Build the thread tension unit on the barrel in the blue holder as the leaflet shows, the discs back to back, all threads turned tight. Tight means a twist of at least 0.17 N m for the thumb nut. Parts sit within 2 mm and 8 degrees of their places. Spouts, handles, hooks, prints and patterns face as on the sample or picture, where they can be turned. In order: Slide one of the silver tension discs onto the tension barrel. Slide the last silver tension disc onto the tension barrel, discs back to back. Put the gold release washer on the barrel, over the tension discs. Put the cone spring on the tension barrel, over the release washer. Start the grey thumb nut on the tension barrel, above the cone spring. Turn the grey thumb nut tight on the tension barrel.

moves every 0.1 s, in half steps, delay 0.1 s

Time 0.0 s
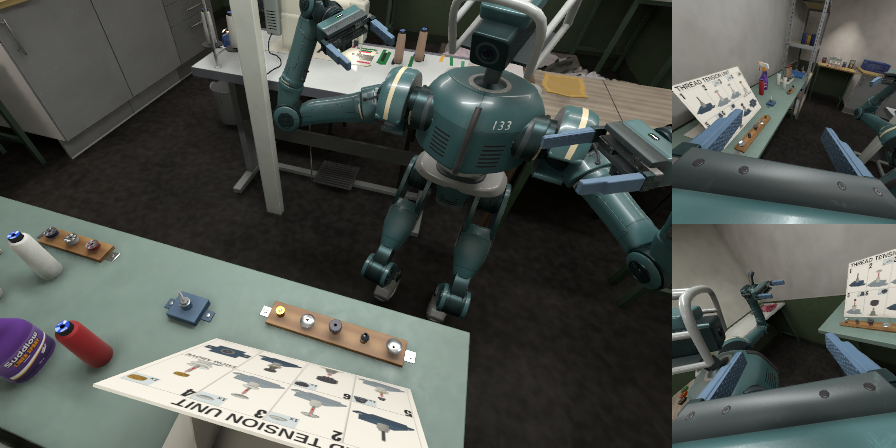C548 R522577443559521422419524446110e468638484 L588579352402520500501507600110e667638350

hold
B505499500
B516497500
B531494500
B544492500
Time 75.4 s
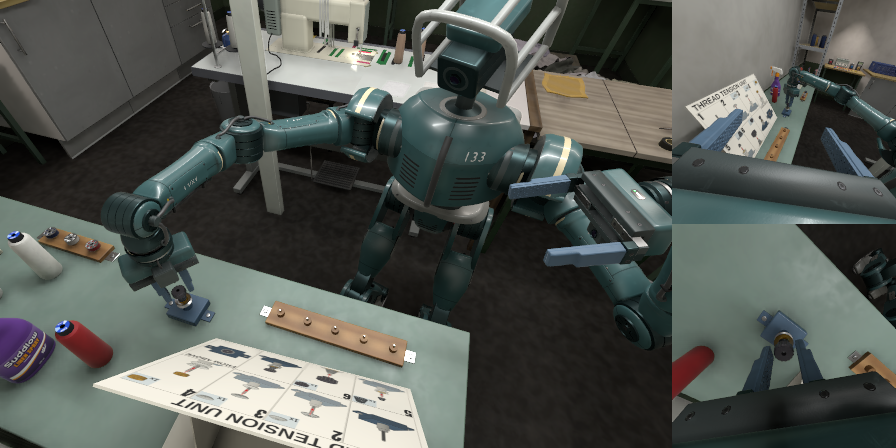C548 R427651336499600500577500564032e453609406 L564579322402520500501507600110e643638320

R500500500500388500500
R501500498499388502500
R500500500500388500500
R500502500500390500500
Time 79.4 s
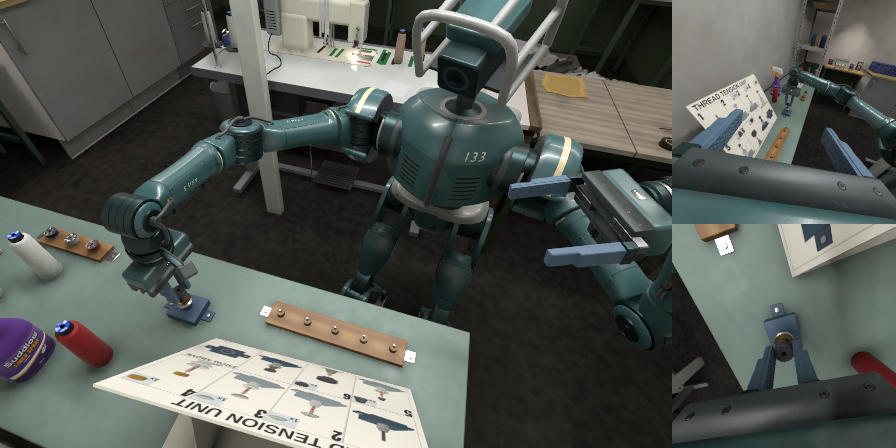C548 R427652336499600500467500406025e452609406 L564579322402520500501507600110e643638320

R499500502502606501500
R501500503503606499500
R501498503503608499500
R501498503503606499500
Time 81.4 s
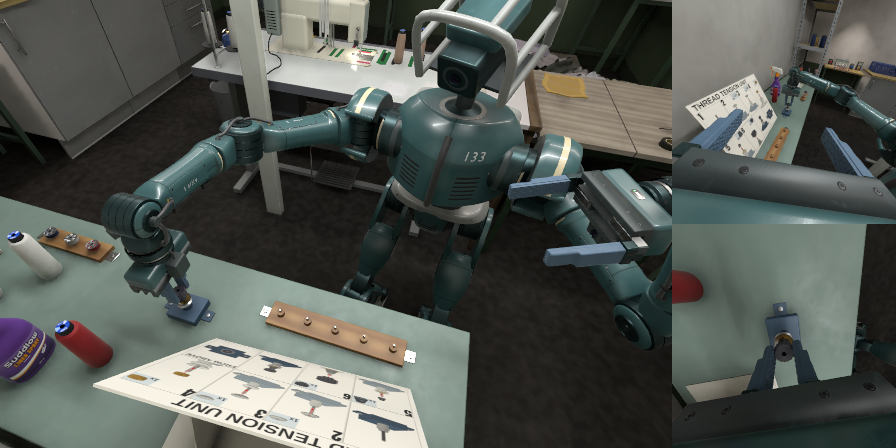C548 R427652336499600500530501595025e452609406 L564579322402520500501507600110e643638320

R502498501503592499500
R502498501503594499500
R502498501501586498500
R502498501501554498500
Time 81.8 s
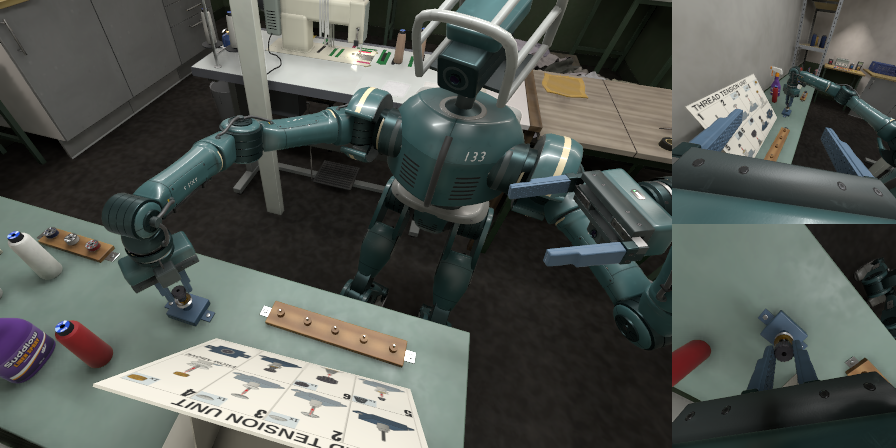C548 R427652336499600500583501556025e452609406 L564579322402520500501507600110e643638320

R500498500501524498500
hold
hold
hold
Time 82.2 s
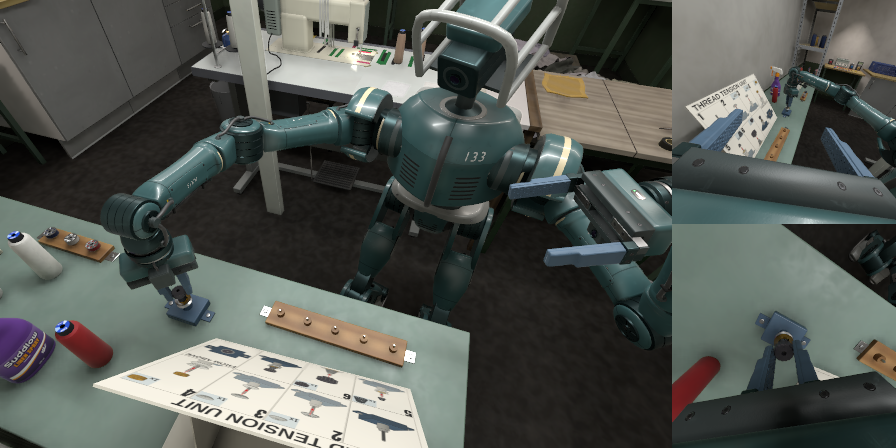C548 R427652336500600500591500542025e453609405 L564579322402520500501507600110e643638320

hold
R501498503
hold
R501496503
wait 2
R501496503500524500500
R501496503500542500500
R501496503500532500500
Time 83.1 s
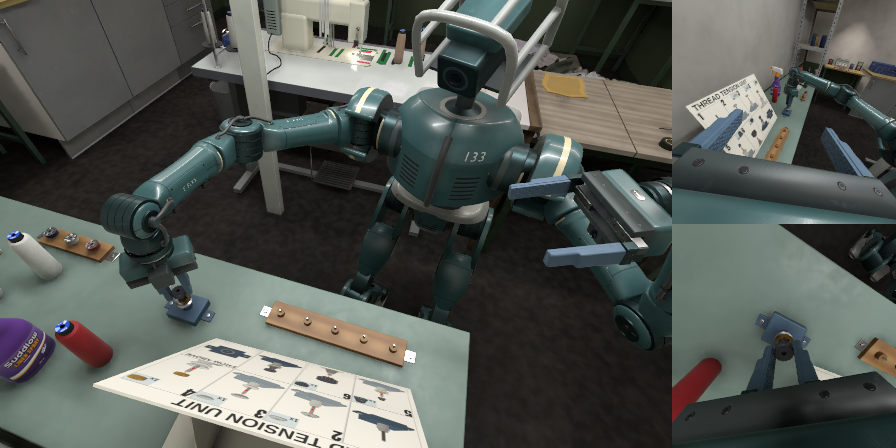C548 R427652336500600500593500536026e452609406 L564579322402520500501507600110e643638320

hold
hold
R501496503501504498510
R501496503501504498509
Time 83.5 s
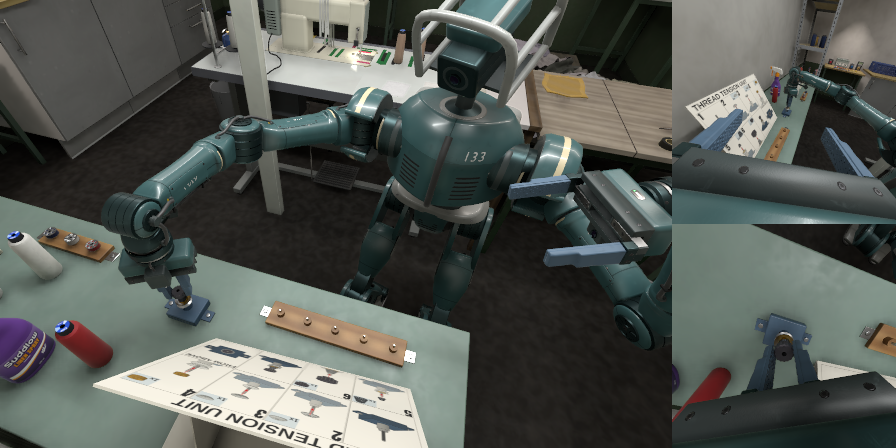C548 R427652336499600500597501524025e452609406 L564579322402520500501507600110e643638320

R502498501500502500500
R501502498
hold
hold
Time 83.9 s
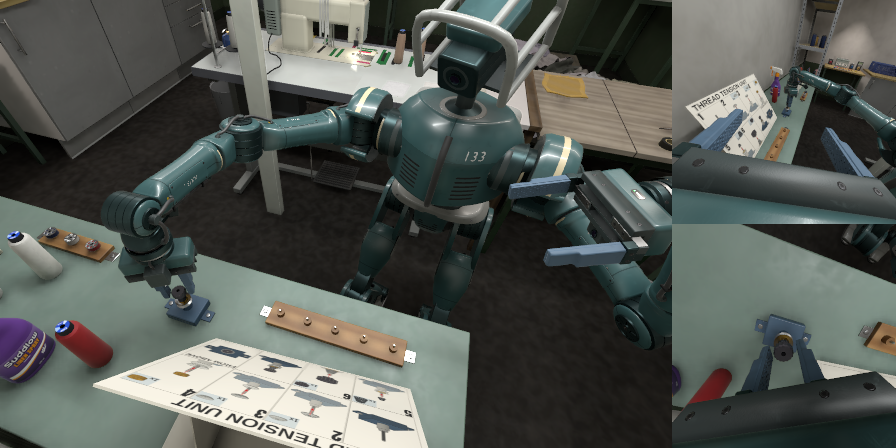C548 R427651337500600500597500523034e452608406 L564579322402520500501507600110e643638320

hold
hold
hold
R500502500
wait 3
R500488500
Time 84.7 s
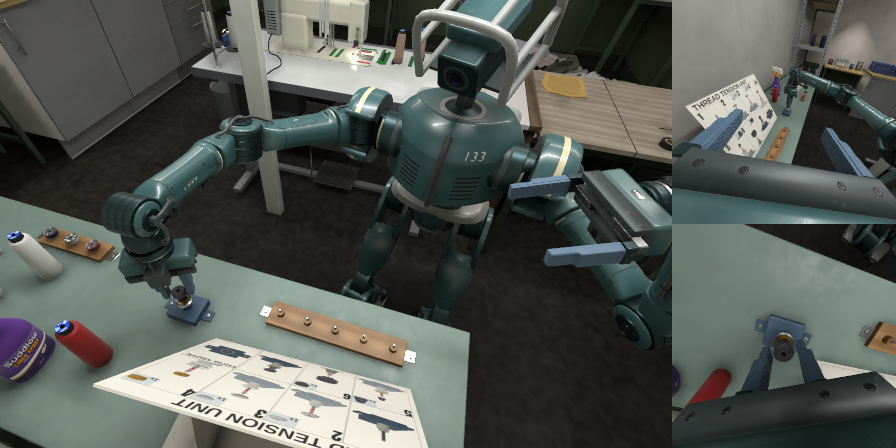C548 R427652337500600500597500523034e452609406 L564579322402520500501507600110e643638320

R500472500499498502500
R502458501494490508500
R503452502490482515516
R506448509486478517500
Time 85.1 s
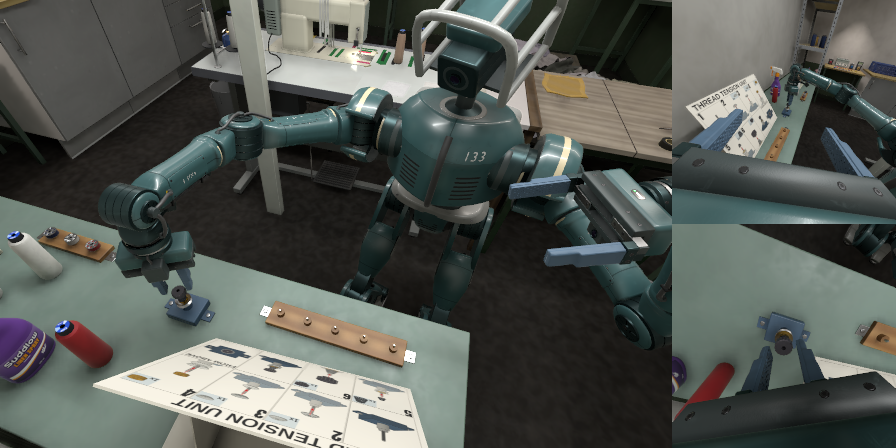C548 R427647337498600499597502524034e452606407 L564579322402520500501507600110e643638320

R512452518485478519500
R520462528485476519500
R525472534485476519500
R527478535486478517500
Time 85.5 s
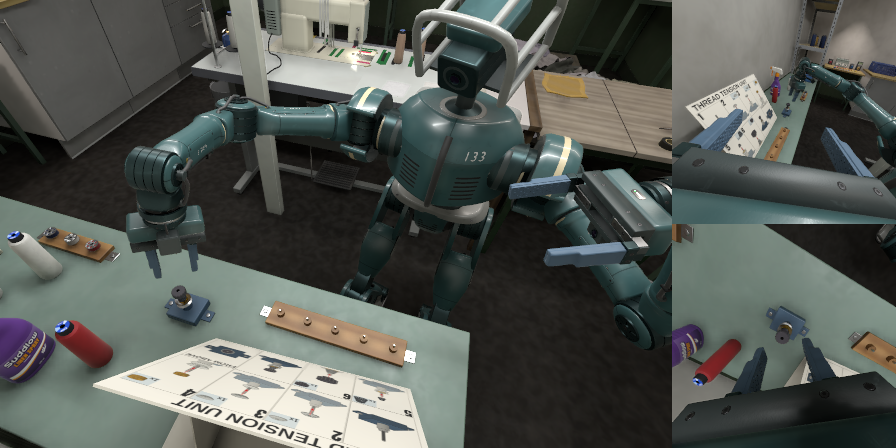C548 R430636340484598486589520541050e447603419 L564579322402520500501507600110e643638320

R525480531487480515500
R520486523489484512500
R514492514494490508500
R507498507
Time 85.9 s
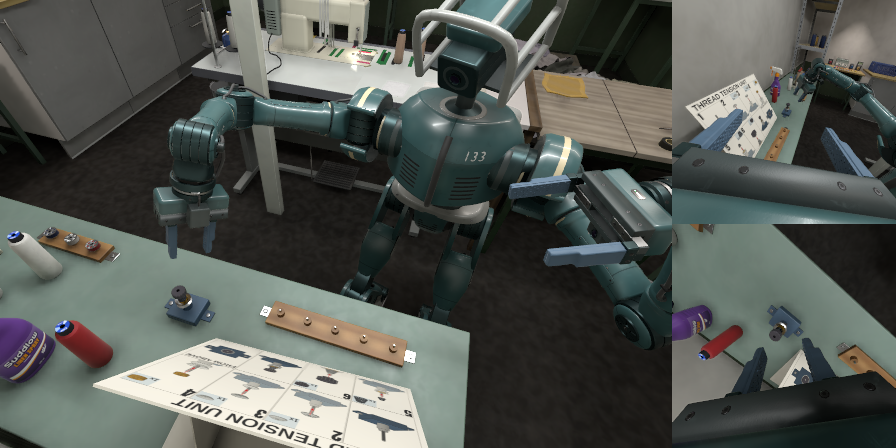C548 R436632347476593473579535551050e444604432 L564579322402520500501507600110e643638320

R502500501500498500500
hold
hold
hold
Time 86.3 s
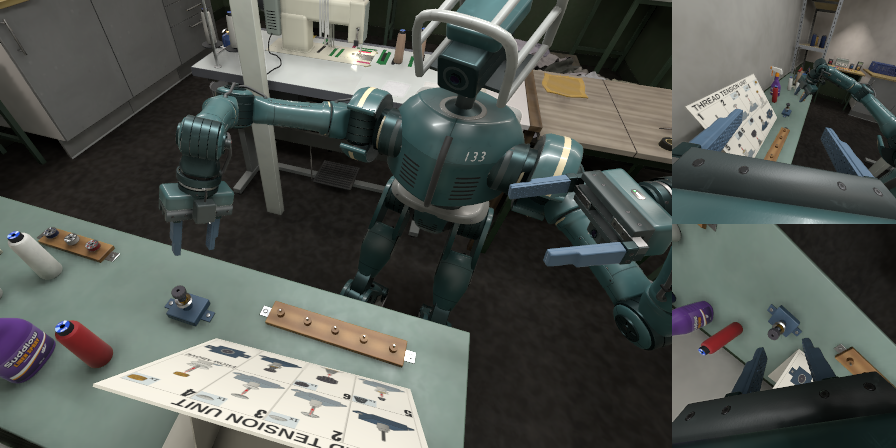C548 R437631348475593472577537552050e444605433 L564579322402520500501507600110e643638320

hold
hold
hold
hold
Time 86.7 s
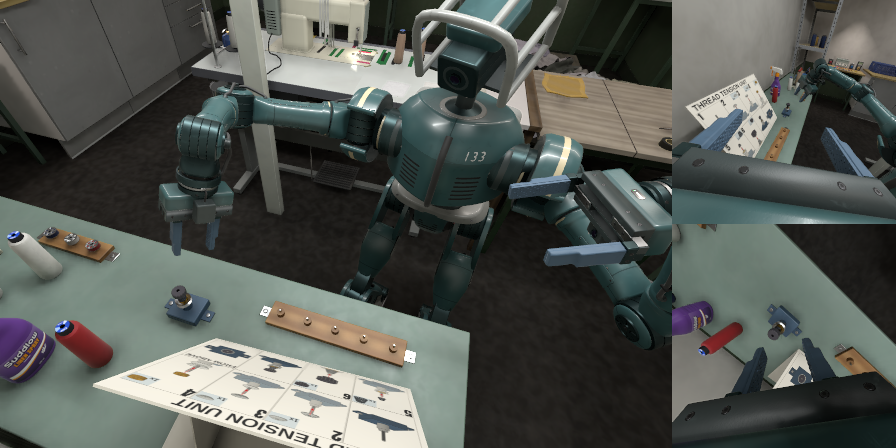C548 R437631348475593472577536552050e444605433 L564579322402520500501507600110e643638320

hold
hold
hold
hold
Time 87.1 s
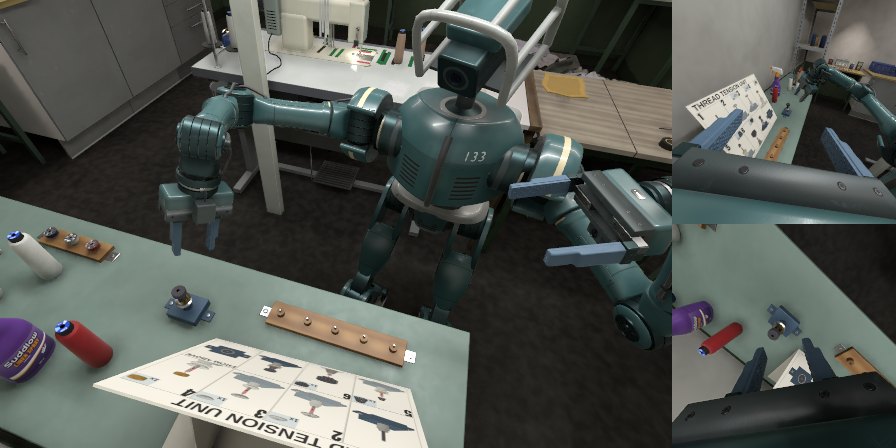C548 R437632348475593472577536552050e444605433 L564579322402520500501507600110e643638320

done
